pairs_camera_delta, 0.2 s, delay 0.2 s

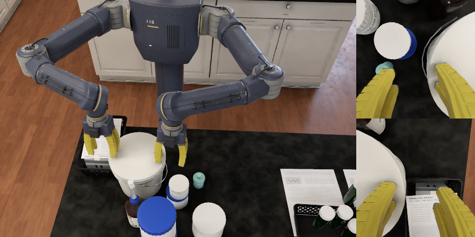R -265 117 1202, 0 77 64, -99 -10 12, 60. L -26 144 1179, -5 76 64, -99 -13 8, 59. Camera 1188, 0 -64 -77

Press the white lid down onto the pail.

R: position x=-3 y=-11 z=-7 rotation rx=-0.3 ry=+6.2 rz=-3.1 grip=+1 | L: position x=+23 y=-13 z=-9 rotation rx=+0.7 ry=-6.5 rz=+3.0 grip=+1
